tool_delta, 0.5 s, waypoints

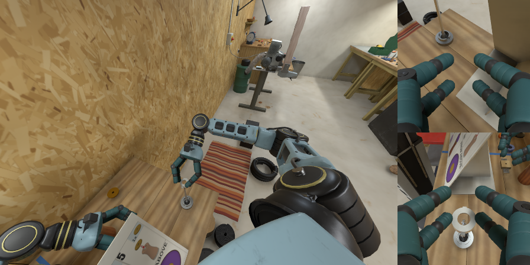R -54 449 227, -29 54 -79, -94 -1 34, 26, tips 19 -21 131, 19 21 131, -19 22 131, -19 -22 131. L -218 502 107, 78 57 26, 31 0 -95, 22, tips 19 19 131, 19 -19 131, -19 -19 131, -19 19 131. Base. Camera 664, 0 68 73, 100 0 0

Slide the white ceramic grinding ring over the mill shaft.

R408498566501500500501t500500500i500501500m500490497r500510498 L500500500i500500500m500500500r500500500 B500500500
